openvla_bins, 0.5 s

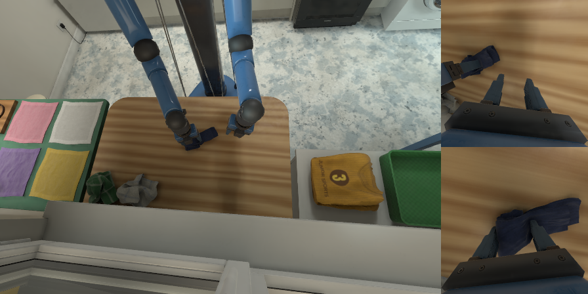R -137 -29 955, 13 31 94, 95 -31 -3, 66. L 59 -62 850, -19 25 95, 96 25 13, 44. Base. Camera 1028, -12 -32 -94

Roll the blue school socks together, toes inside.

127 128 127 127 127 128 149 128 128 128 128 128 128 120 128 128 128
